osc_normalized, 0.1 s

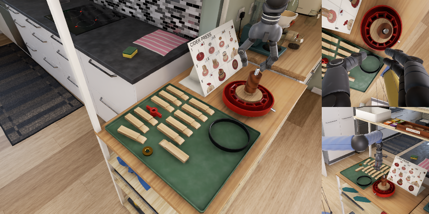R 719 -430 269, 0 -2 -100, -78 -63 1, 47, tips 0 -35 176, 15 35 178, -15 34 178. Base. Camera 296 295 736, 61 -38 -69, -53 -85 -1

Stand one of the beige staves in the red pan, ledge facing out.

[-0.019, 0.164, -0.036, -0.003, -0.005, -0.202, 0.50, 0.000, -0.032, 0.011, 0.000, 0.016, 0.005, 0.000, 0.021, 0.011, 0.000, 0.000, 0.000]
